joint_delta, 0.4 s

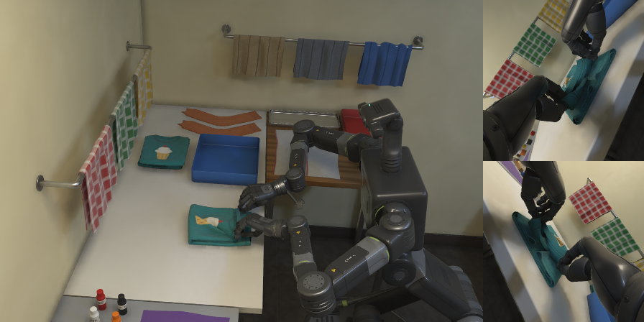R joints 84 46 -93 129 1 -65 66, 522 -78 36, 62 0 -79, 67 53 52, 0, tips 13 47 122, 21 46 124, 6 55 127, -13 47 122, -28 49 109. L joints 85 42 -94 128 1 -68 66, 524 64 36, 62 1 -79, -67 53 -52, 0, tips 16 -51 119, 23 -59 126, 4 -55 125, -12 -50 122, -28 -52 110. Torso joints 183. Base. Camera 507 1428 1246, 2 -83 -55, -100 -5 4

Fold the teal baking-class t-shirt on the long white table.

R525506496514561495497519t502479502i500520502m498513499r499521500l500520501 L514507509513560497491521t499525505i499490499m500487500r500484501l500484500 T501 B500500500
